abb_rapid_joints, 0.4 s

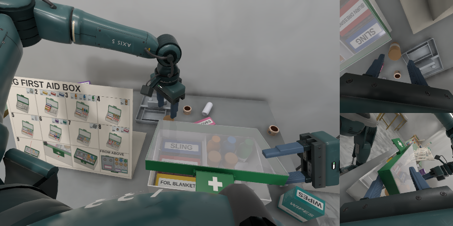R joints 58 62 -76 105 -32 69 -156, 339 -127 197, -38 88 -30, 33 43 84, 63. L joints 105 37 -118 100 -81 71 28, 466 177 152, 0 2 -100, 50 87 1, 58. Torso joints 426. Base. Head 21 47. Camera 104 28 553, 64 24 -73, 36 -93 0
T_ROB_R: MoveAbsJ [58.0,62.5,-76.4,105.3,-32.5,68.5,-156.4], vmax, fine, tool0;
T_ROB_R: g_MoveTo 62.6;
T_ROB_L: MoveAbsJ [105.4,37.5,-118.0,100.1,-81.0,70.8,28.2], vmax, fine, tool0;
T_ROB_L: g_MoveTo 57.6;
Set_torso [425.9];
Set_base [0.0,0.0,0.0];
Set_head [20.9,47.1];

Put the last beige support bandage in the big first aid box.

T_ROB_R: g_MoveTo 62.4;
T_ROB_L: MoveAbsJ [104.8,37.0,-118.2,99.9,-81.9,69.9,29.7], vmax, fine, tool0;
Set_base [0.0,0.1,0.0];
